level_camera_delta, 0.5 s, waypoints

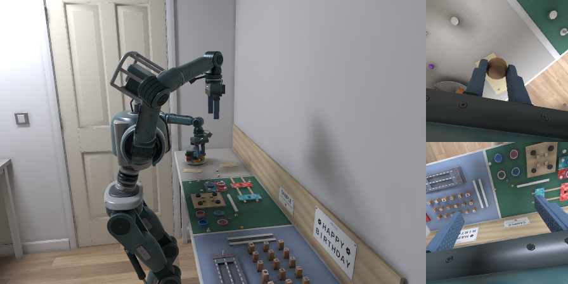R 1 238 1253, 0 100 0, -19 0 98, 110. L -78 627 1895, 7 99 -8, -76 0 -65, 30. Base. Camera 1551, 0 27 96, 100 0 0

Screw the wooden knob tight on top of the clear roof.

R500500500 L461453630506441507471 B500500500
